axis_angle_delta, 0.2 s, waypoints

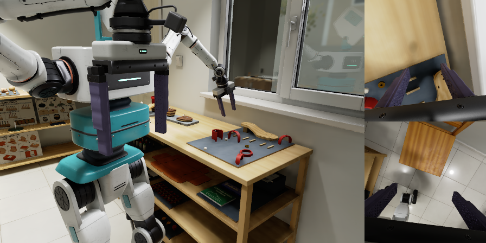R 458 -276 319, 0 0 -100, 0 -100 0, 128. L 179 742 130, 12 34 -93, 38 85 36, 72. Base. Camera 776 -577 472, -56 78 -28, 81 58 1

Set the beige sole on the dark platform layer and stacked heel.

right position: 0.1 0.0 0.0; rotation: 0.00 1.00 0.09 0.1
left position: 0.0 0.0 0.0; rotation: 0.10 0.99 0.05 0.1
base: 5.2 0.0 -1.2
